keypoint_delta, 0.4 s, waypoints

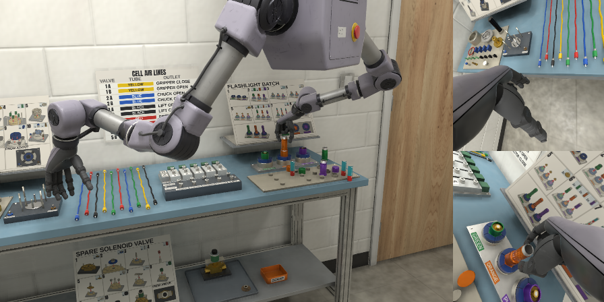R 252 418 1603, 2 100 0, -73 1 69, 20, tips 15 22 125, 23 71 125, 5 43 74, -11 40 66, -27 38 59. L -430 381 964, 32 93 -19, 77 -37 -51, 96, tips 15 12 123, 26 -105 124, 5 -106 125, -16 -106 122, -40 -102 103. Base. Camera 1402, -1 28 96, 100 3 0

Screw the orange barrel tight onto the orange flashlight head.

R500499502502501523489500475t500499500i499499500m500500500r500500500l500500499 L500500500499500499499499499 B500500500
